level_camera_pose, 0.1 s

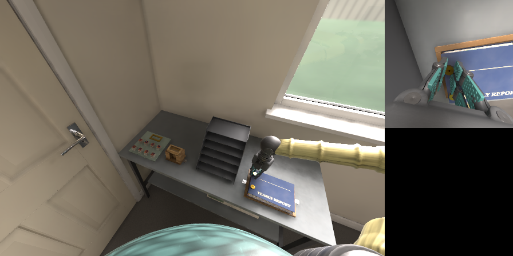R 349 741 434, 0 100 0, 64 0 -77, 17. Base. Head -11 43. Camera 806, 0 68 73, 100 0 0
R587685358500600500564500423017 B500500500 E500500

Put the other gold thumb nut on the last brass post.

R587686358500600500525500403000
